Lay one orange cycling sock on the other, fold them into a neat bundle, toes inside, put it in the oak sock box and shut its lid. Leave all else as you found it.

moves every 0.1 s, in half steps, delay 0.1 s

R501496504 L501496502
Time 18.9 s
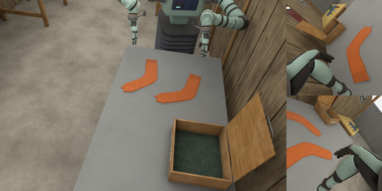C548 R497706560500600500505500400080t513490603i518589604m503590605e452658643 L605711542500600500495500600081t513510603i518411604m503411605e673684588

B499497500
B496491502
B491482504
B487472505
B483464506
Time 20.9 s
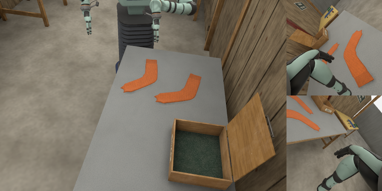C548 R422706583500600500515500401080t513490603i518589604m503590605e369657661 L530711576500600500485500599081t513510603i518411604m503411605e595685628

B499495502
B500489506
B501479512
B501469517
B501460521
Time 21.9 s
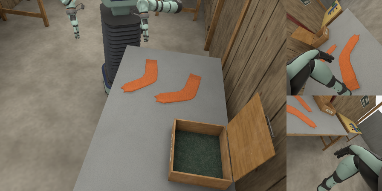C548 R404706568500600500527500404080t513490603i518589604m503590605e341658639 L512711575500600500473500596081t513510603i518411604m503411605e569684634

B502434535
B502435534
B502437533
B502442531
B502448528
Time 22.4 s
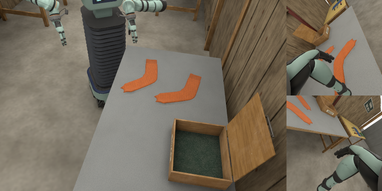C548 R384706547500600500541500409080t513490603i518589604m503590605e315658611 L491711569500600500459500591081t513510603i518411604m503411605e542684637

B501455524
B501462519
B501471515
B500481510
B500491505
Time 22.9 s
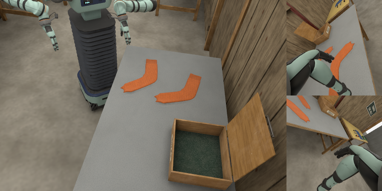C548 R376707534500600500548500412080t513490603i518589604m503590605e300657591 L481711565500600500452500588081t513510603i518411604m503411605e524685636

B503495502
B510489502
B519479504
B527469506
B533462508
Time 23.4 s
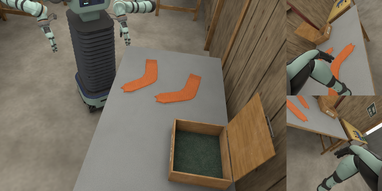C548 R376705530500600499549500413080t513490603i518589604m503590605e297657582 L480710561500600499451500587081t513510603i518411604m503411605e520685631

B537457509
B539455509
B538456509
B536460508
B531465507
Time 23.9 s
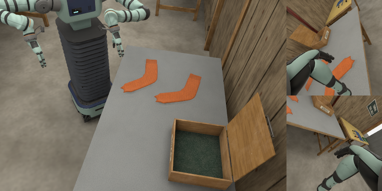C548 R368707494500600500552500414080t513490603i518589604m503590605e289658549 L471711529500600501448500586081t513510603i518411604m503411605e511684605

B524472506
B516481504
B508492501
B506498502
B514498505
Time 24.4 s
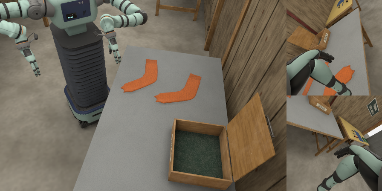C548 R366707479500600501553500415080t513490603i518589604m503590605e286657531 L468711516500600501447500585081t513510603i518411604m503411605e507684591

B527495509
B539493512
B548491515
B554490517
B557490518
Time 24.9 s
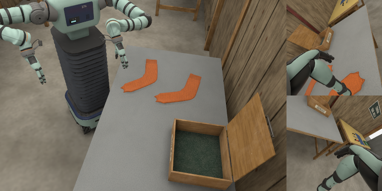C548 R380706460500600500557500418080t513490603i518589604m503590605e296657511 L481711502500600500443500582081t513510603i518411604m503411605e513685579

B557490518
B554491517
B549492515
B541493513
B531494510
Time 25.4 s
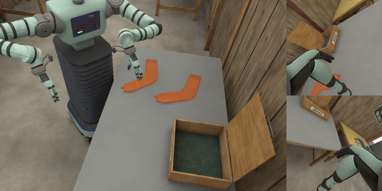C548 R403707432500600500562500422080t513490603i518589604m503590605e315658477 L500711480500600501438500578081t513510603i518411604m503411605e528684559

B519496506
hold
hold
hold
hold
